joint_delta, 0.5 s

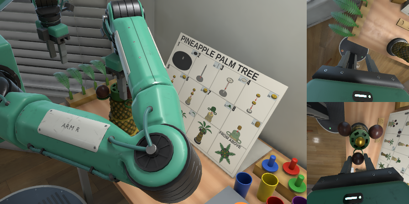R joints 114 72 -86 134 -66 103 -35, 368 -309 268, 0 0 -100, 98 17 0, 37. L joints 109 24 -84 132 112 -89 -62, 326 37 241, 0 0 -100, 17 -99 0, 51. Torso joints 565. Camera -1 -835 727, 52 60 -61, 76 -65 0

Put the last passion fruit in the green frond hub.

R479506492512476483499499
